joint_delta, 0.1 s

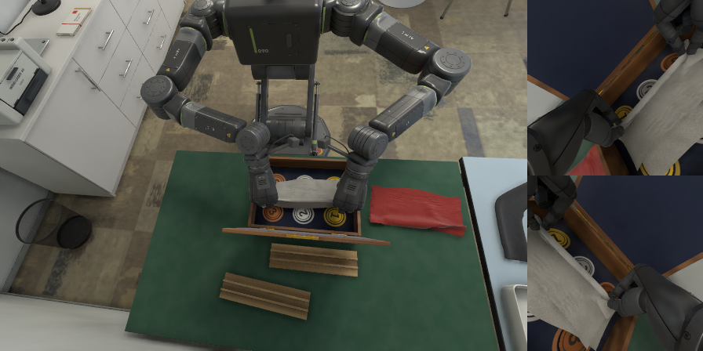R joints 98 16 -91 86 56 -69 62, 601 28 63, 0 -1 -100, 97 26 -1, 0, tips 13 37 125, 17 52 126, 6 45 63, -10 43 56, -22 42 51. L joints 93 52 -84 98 65 -60 36, 601 225 62, -1 0 -100, -97 26 1, 0, tips 15 -32 124, 18 -46 124, 7 -45 63, -10 -43 56, -22 -42 51. Torso joints 172. Base. Camera 881 124 835, -42 -15 -89, -11 99 -11

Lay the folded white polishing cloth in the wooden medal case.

R482488491457490531483500t503516495i502487495m500500501r500500500l501499501 L480478496458489527487500t501490497i502510496m500500500r500500500l501500500 B500500500
